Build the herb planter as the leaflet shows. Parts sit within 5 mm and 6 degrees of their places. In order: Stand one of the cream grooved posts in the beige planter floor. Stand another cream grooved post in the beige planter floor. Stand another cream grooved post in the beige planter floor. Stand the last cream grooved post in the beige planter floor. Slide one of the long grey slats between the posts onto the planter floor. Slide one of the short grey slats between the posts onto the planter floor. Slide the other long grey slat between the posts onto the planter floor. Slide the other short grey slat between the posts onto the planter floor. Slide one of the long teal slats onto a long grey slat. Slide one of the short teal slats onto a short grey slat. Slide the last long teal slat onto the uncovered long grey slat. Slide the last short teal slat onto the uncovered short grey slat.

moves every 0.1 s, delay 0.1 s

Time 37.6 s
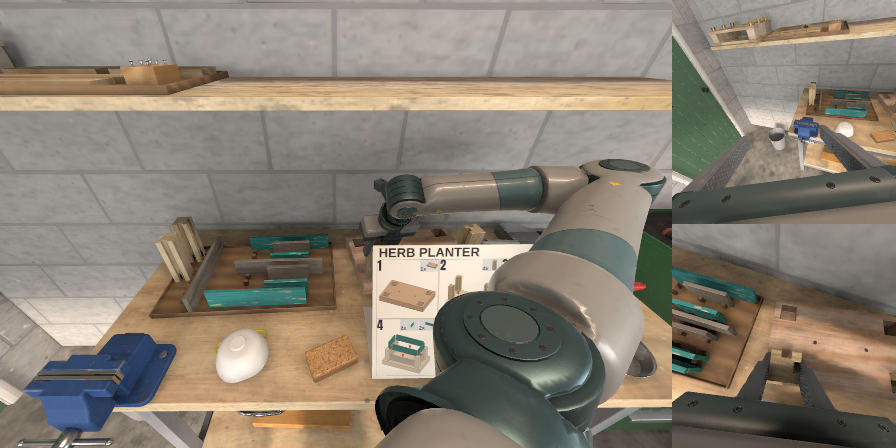C535 R529621390491590543598501519044e618551347 L393525216465555576591502540128e380544114 E451535

hold
hold
R500500499
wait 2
R500500500500500500524
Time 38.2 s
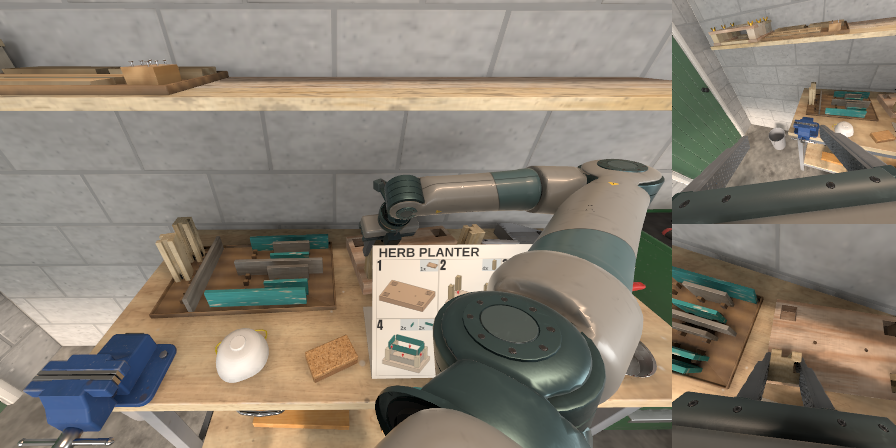C535 R528621390491590543598500520044e618551348 L393525216465555576591502540128e380544114 E451535

hold
hold
R501499499
R501498498
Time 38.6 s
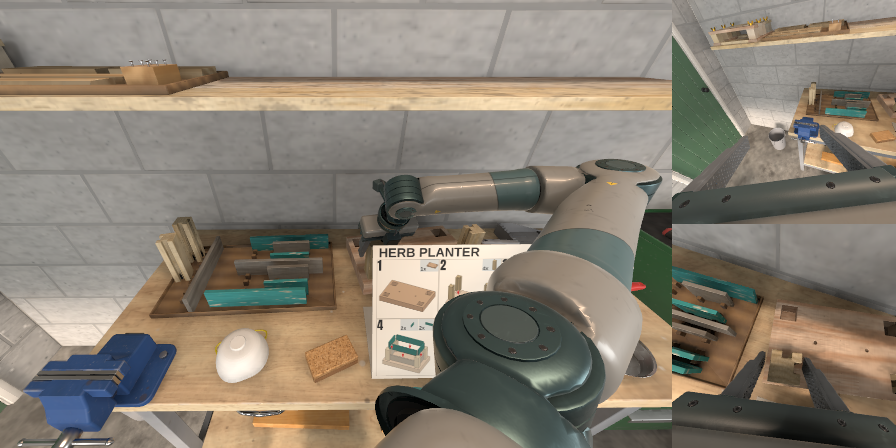C535 R528621390492590543598500519068e617551348 L393525216465555576591502540128e380544114 E451535

R501492497
R501484496
R502471493
R502463491
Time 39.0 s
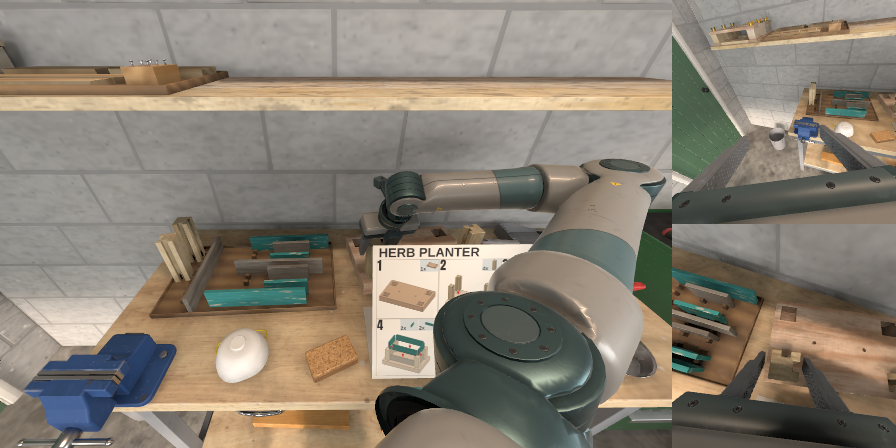C535 R529616389491590543598500519068e618550347 L393525216465555576591502540128e380544114 E451535

R500462490
R495468492
R480474496
R464478499501500500500
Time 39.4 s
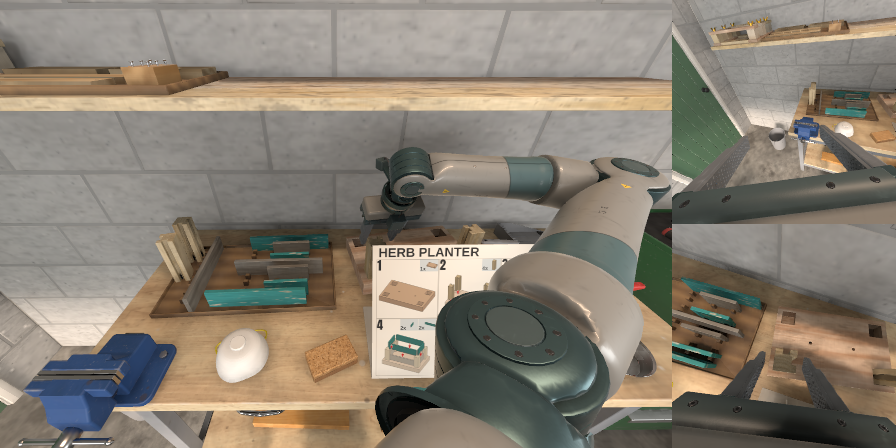C535 R526604386491590543598500520068e616551349 L393525216465555576591502540128e380544114 E451535

R448483503502500500500
R439487506503499501500
R434492508504499501500
R433495509505499501500e427513545
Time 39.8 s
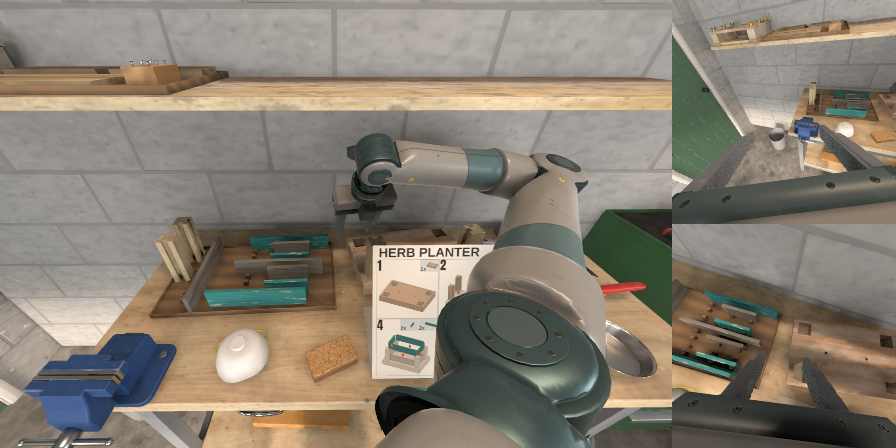C535 R506599388490589545598500520068e596556367 L393525216465555576591502540128e380544113 E451535

R433498510505500501500e425511539
R433500510505500501500
R434502510505499501500
R433502510505499502500
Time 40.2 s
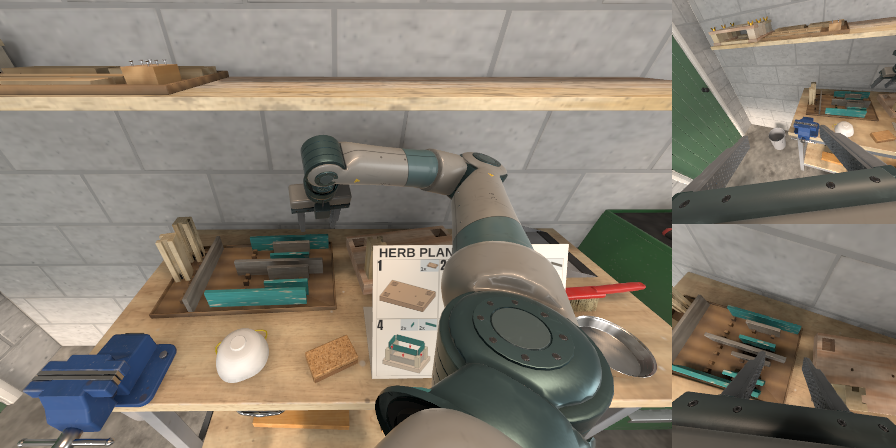C535 R482599392490586550598500521068e569559379 L393524215465555576591502540128e380544114 E451535

R433503509505499502500
R433503508505499502500
R433503506506499501500e433507507
R433502505506499502500e436497504 Le499500501
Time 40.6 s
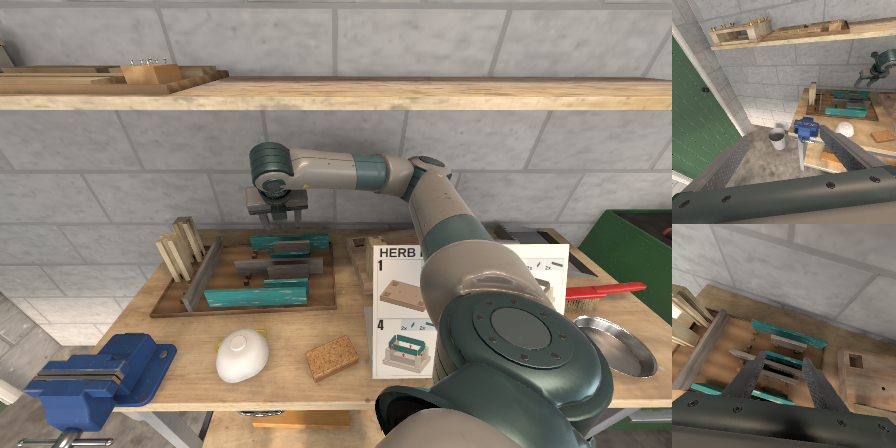C535 R458601395488583555598500521068e545563384 L393525215465555576591502540128e381544113 E451535

R433502503505499502500e439489501
R433501502505499502500 Le498501503
R433500501
R433500499503499501500
